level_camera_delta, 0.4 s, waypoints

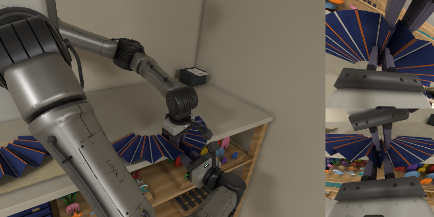R 111 473 589, -61 0 79, 78 -18 60, 20. L 79 447 642, 2 97 22, -72 17 -67, 14. Base. Camera 1315, 3 46 89, 100 -7 0

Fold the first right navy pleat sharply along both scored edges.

R495498497513500483488 L490496494517503481492
